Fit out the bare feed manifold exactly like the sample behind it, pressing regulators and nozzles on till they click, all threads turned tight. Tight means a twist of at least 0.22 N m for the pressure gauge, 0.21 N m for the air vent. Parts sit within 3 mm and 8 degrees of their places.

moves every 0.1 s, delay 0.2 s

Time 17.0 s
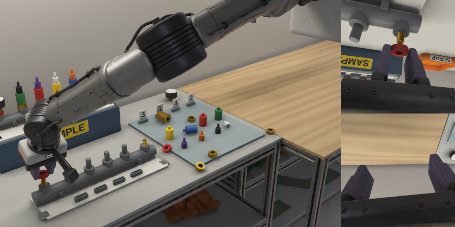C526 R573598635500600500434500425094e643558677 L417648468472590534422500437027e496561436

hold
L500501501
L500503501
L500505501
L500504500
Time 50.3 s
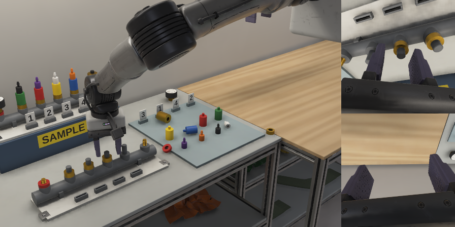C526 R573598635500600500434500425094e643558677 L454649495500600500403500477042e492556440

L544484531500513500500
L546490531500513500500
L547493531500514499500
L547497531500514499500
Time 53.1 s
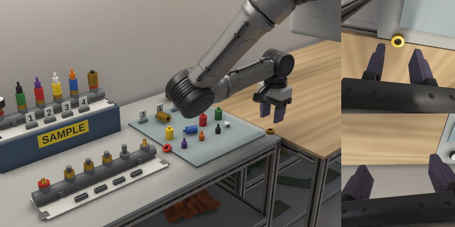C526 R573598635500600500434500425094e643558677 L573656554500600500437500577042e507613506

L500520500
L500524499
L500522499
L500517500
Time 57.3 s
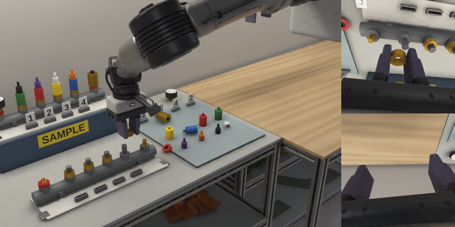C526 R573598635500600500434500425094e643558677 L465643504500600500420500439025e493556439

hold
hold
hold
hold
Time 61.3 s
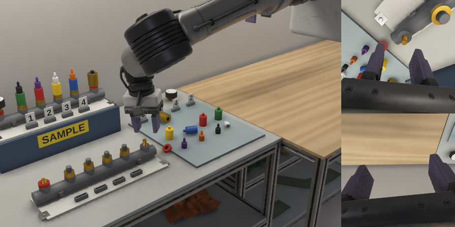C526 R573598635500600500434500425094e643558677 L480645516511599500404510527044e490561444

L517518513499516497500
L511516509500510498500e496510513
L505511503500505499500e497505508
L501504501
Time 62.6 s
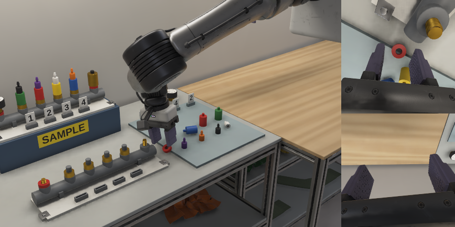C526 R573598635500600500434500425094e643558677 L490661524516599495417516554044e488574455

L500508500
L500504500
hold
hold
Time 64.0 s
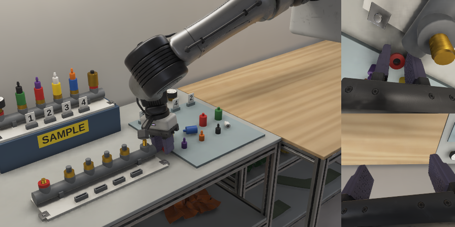C526 R573598635500600500434500425094e643558677 L490667524516599495417516554026e488577457

L493464494495483505500
L491469492494478506500
L491477491493476506500
L491484492491475505500
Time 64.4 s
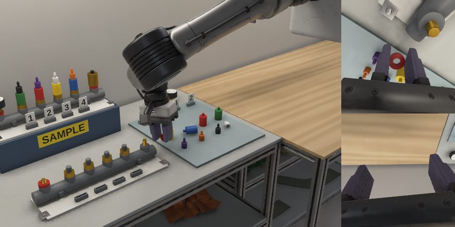C526 R573598635500600500434500425094e643558677 L489655522512599493410514542026e488571453

L491488492491475504500
L491491491491475503500
L491493490490475503500
L492496490489475502500
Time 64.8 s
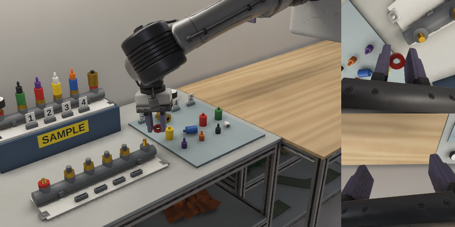C526 R573598635500600500434500425094e643558677 L485647519509599485401510506026e488568451

L492497492490476501500
L492499492491477500500
L493500492491479499500
L495503493492481499500e497501507
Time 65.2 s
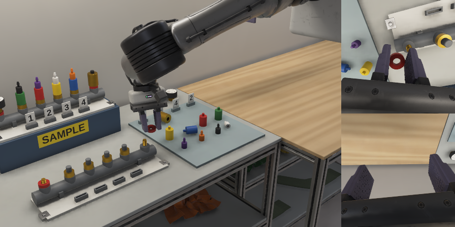C526 R573598635500600500434500425094e643558677 L481645515513596475405505469026e487568452

L496504495493484499500
L497506496495488498500
L498508497497491498500
L499506498
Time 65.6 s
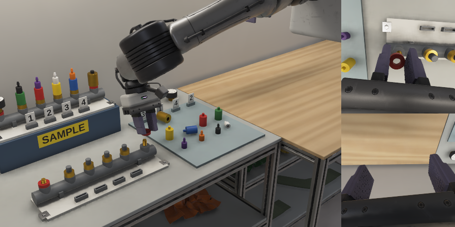C526 R573598635500600500434500425094e643558677 L479645512522592468417501444026e486569454

hold
L500500500500500500500
L500500500
hold
L500502500
L500504500
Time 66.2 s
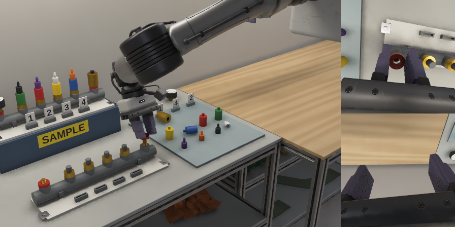C526 R573598635500600500434500425094e643558677 L478648511527591468422500437026e486570455

L500505500
L500504500
L500503500
hold
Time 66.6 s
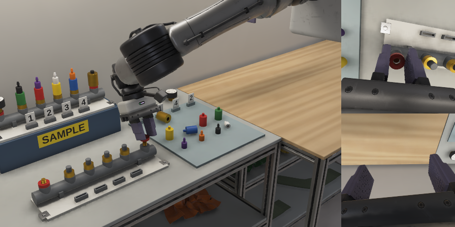C526 R573598635500600500434500425094e643558677 L478649511527591468422500437026e486571456

L500501500
L500501501
hold
L499501500
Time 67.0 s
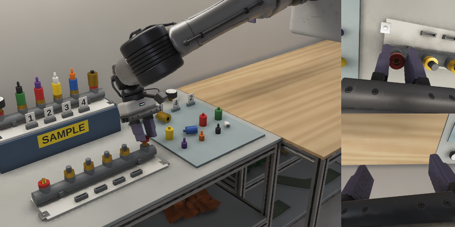C526 R573598635500600500434500425094e643558677 L478650511527591468422500437026e486571456

L499502499
L500504499
L500505500
L500506500
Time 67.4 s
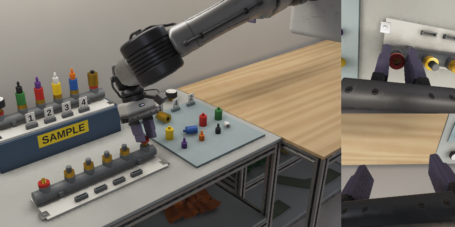C526 R573598635500600500434500425094e643558677 L478651511527591468422500437026e486571456

L500506500
L501506500
L501504500
hold
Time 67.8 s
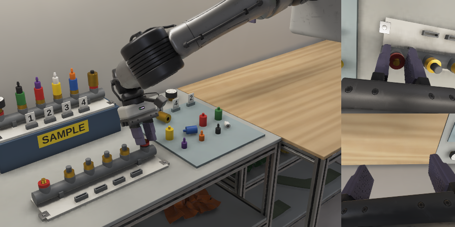C526 R573598635500600500434500425094e643558677 L478653511527591468422500437026e487572457

hold
L500500500500500500516
hold
hold
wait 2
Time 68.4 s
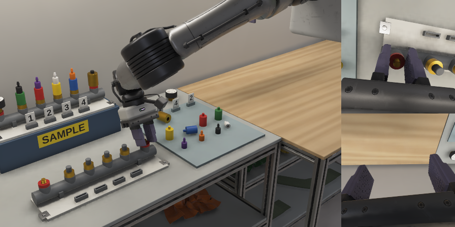C526 R573598635500600500434500425094e643558677 L478654511527591468422500437026e487573457

hold
L500495502
L500483505500500501500
L501472513502500502500
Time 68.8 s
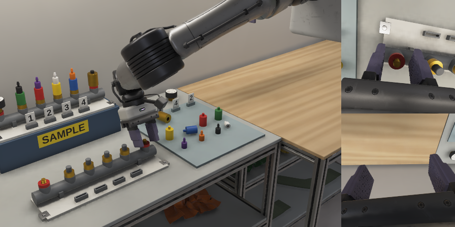C526 R573598635500600500434500425094e643558677 L478654511527591468422500437042e487573457

L502468527504500503500
L503470540505500504500
L504477548506500505500
L504485552507500506500
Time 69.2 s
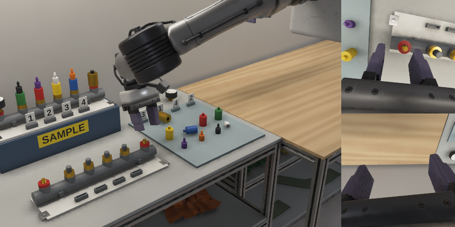C526 R573598635500600500434500425094e643558677 L479642519523593471422500437042e485570457

L505491554508500506500
L505495555508500506500
L504499556508500506500e494512538
L504503555507500506500
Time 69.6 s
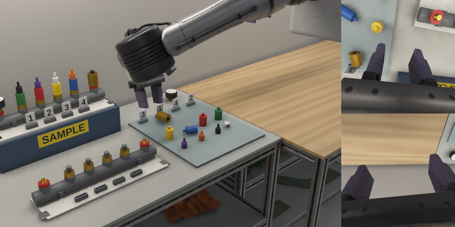C526 R573598635500600500434500425094e643558677 L481636541515597481422500437042e482574468

L504507554507500506500
L505512552507500505500
L505518548507500505500
L504522541506500505500
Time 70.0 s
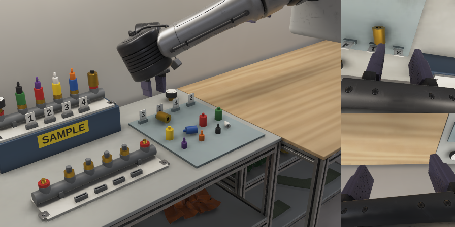C526 R573598635500600500434500425094e643558677 L482638564507599491422500437042e481580485

L502524530505500504500
L501524520504500503500
L500522509
L501516503
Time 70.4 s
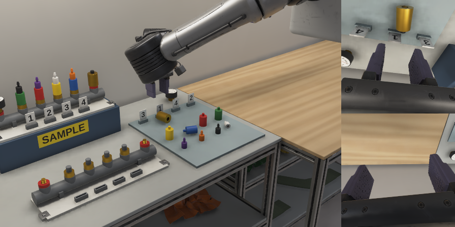C526 R573598635500600500434500425094e643558677 L484646579501600498422500437042e483587499

L500508501
hold
hold
hold
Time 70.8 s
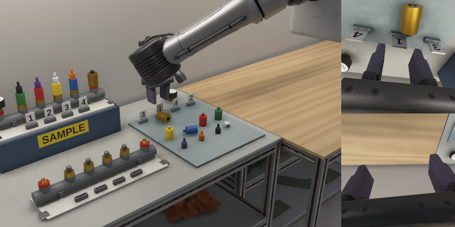C526 R573598635500600500434500425094e643558677 L484653582500600500422500437042e486590502

L500510499
L500519499
L500520499
L500515500
L499508500
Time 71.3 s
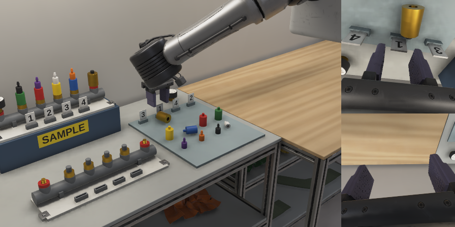C526 R573598635500600500434500425094e643558677 L484657582500600500423500437042e487592502

L500503500
hold
hold
L500500500500500500460
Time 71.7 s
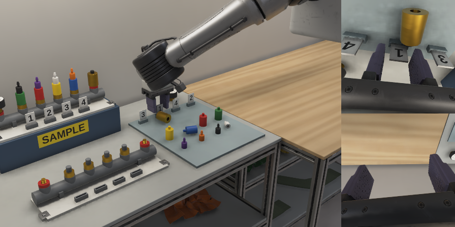C526 R573598635500600500434500425094e643558677 L484661582500600500422500437042e488593503

L500500500500500500460
L500500500500500500460
hold
L500500500500500500466
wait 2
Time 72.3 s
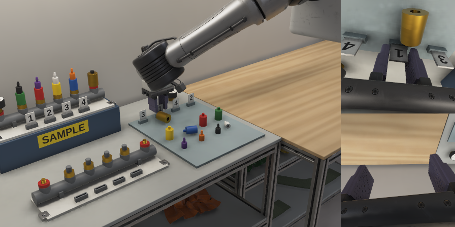C526 R573598635500600500434500425094e643558677 L484661582500600500422500437026e488593503

hold
L500492499e496494499
L499479498
L495468489
L489465475
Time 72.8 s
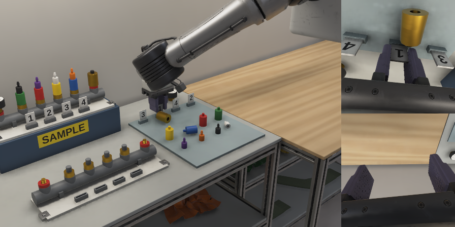C526 R573598635500600500434500425094e643558677 L484660581500600500422500437025e487592503

L485469463
L482475456
L482480454
L481484453
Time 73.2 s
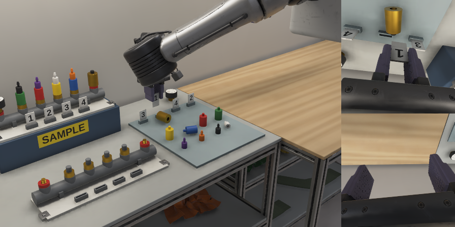C526 R573598635500600500434500425094e643558677 L480646572500600500422500437025e483585492

L480486451
L480489450e502475457
L480491450
L480492451
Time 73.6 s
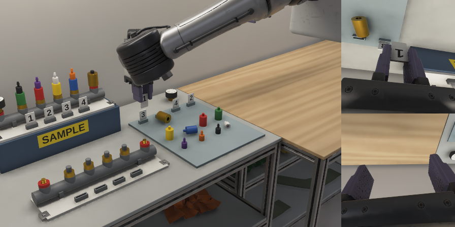C526 R573598635500600500434500425094e643558677 L472639553500600500422500437025e482577473

L480494451
L480495450
L480497450
L480499450
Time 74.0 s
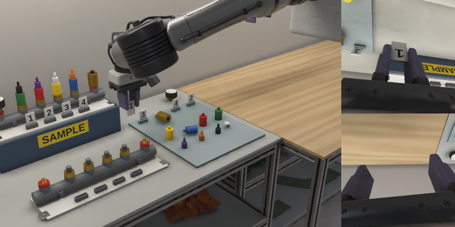C526 R573598635500600500434500425094e643558677 L465636534500600500422500437025e485567456

L480501450
L480502450
L479504449
L479506450
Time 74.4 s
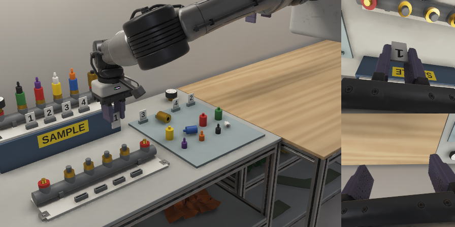C526 R573598635500600500434500425094e643558677 L455635510500600500422500437025e490557443

L480510451
L481514452
L482519455
L484523459
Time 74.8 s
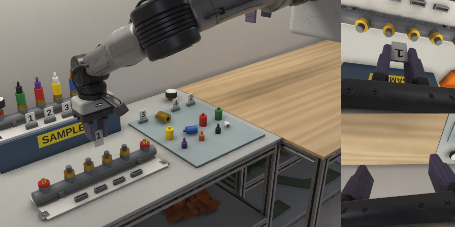C526 R573598635500600500434500425094e643558677 L447637489500600500422500437025e494551436

L487526468
L491528477
L494526487
L498522493
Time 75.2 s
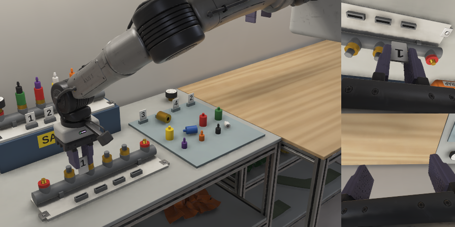C526 R573598635500600500434500425094e643558677 L440647472500600500422500437025e495552435

L499514498
L500506500
hold
hold
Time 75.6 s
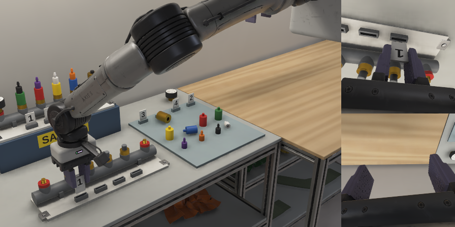C526 R573598635500600500434500425094e643558677 L438656468500600500422500437025e494558438

L500501499
L500504499
L501505500
L501506500
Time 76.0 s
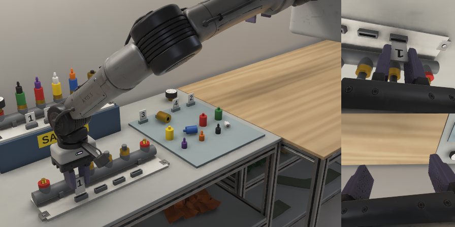C526 R573598635500600500434500425094e643558677 L438656468500600500422500437025e494558438

L500506500
L500506500
L500506500
L500506500
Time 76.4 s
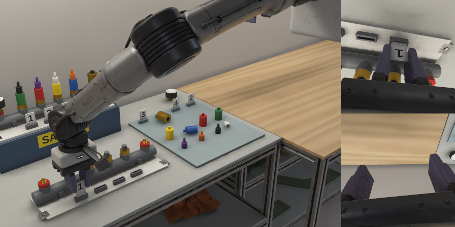C526 R573598635500600500434500425094e643558677 L438659468500600500422500437025e494559439

hold
L500501500
hold
hold
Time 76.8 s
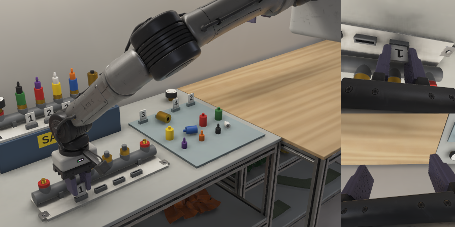C526 R573598635500600500434500425094e643558677 L439661468500600500422500437025e494561440

L500500500500500500517
hold
hold
hold
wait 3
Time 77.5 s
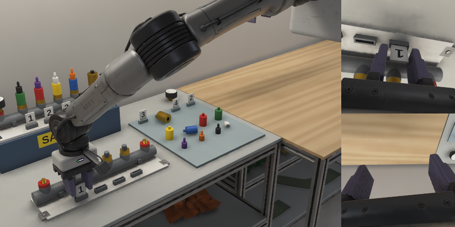C526 R573598635500600500434500425094e643558677 L439661468500600500422500437039e494561440

hold
L500494501
L500481502
L503468506
L510461517
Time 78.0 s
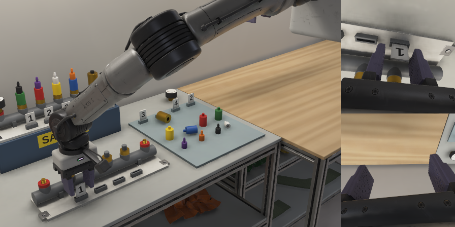C526 R573598635500600500434500425094e643558677 L439659468500600500422500437042e494561439

L517462529
L521469539
L524477544
L526483547
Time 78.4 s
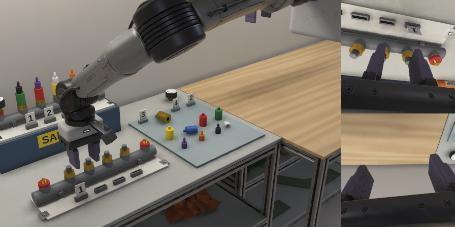C526 R573598635500600500434500425094e643558677 L443643477500600500422500437042e495551435

L527486548
L527489549e491508512
L526491549
L526493549
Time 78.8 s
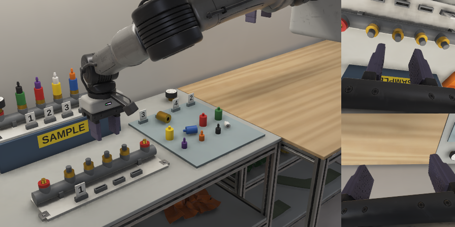C526 R573598635500600500434500425094e643558677 L454636496500600500422500437042e495551436

L527496548
L528497549
L528498549
L527499549
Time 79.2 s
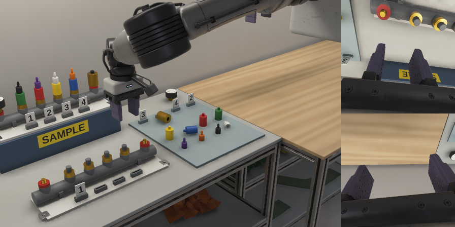C526 R573598635500600500434500425094e643558677 L465634517500600500423500437042e490557443

L526500550
L527501550
L527502549
L527503548
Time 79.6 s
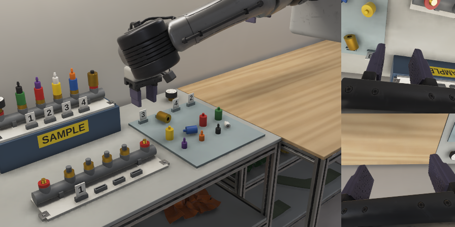C526 R573598635500600500434500425094e643558677 L477633538500600500422500437042e485568456

L527505548e495521547
L527506549
L527507549
L527508548
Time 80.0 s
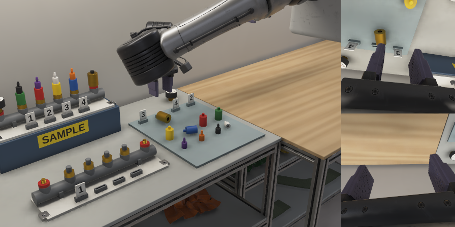C526 R573598635500600500434500425094e643558677 L488635558500600500422500437042e482578475

L527510548500501500500
L526511548
L525513547
L524516544
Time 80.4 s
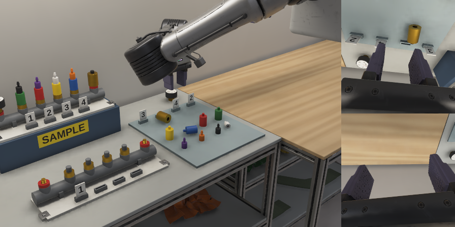C526 R573598635500600500434500425094e643558677 L499639579500600499422500437042e484587496

L522519539e515511540
L519520531e514509532
L513520523
L507519513
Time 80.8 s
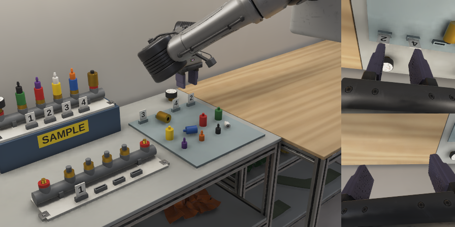C526 R573598635500600500434500425094e643558677 L508645595500600499422500437042e490593516

L504515506
L501507502
hold
hold
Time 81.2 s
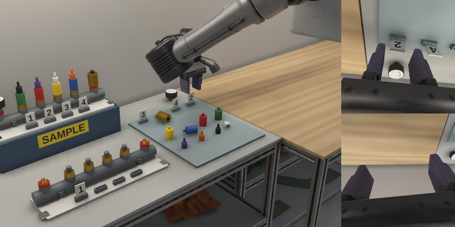C526 R573598635500600500434500425094e643558677 L512653602500600499422500437042e494596523

hold
L500510499
L500519499500499500500
L501521499
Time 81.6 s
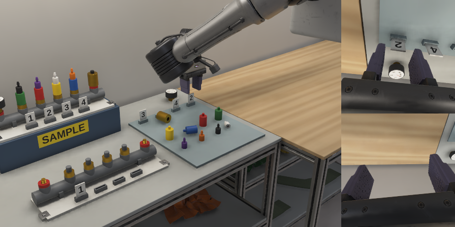C526 R573598635500600500434500425094e643558677 L512653602500600500422500437042e494596523

L501515500
L500508500
hold
hold
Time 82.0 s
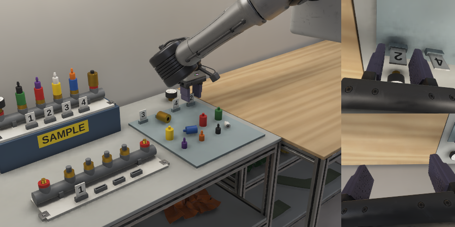C526 R573598635500600500434500425094e643558677 L512661602500600500423500437042e497599523

hold
L500500501500500500460
L500500501500500500460
L500500500500500500460
hold
L500500500500500500465
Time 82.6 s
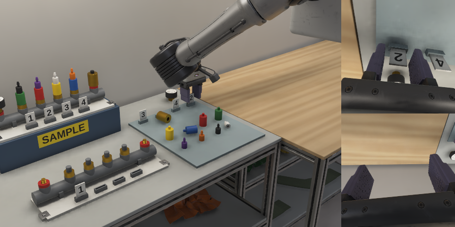C526 R573598635500600500434500425094e643558677 L512661602500600500422500437040e497599523

hold
hold
hold
L499492499
L498478497
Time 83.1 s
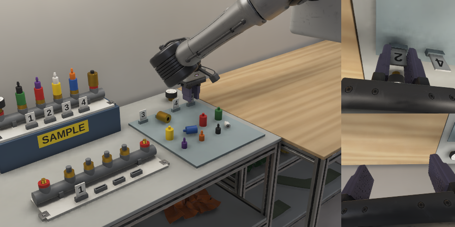C526 R573598635500600500434500425094e643558677 L512661602500600500422500437025e497599523

L493468487
L486466473e479484472
L481470460e477483460
L477476454e480483454
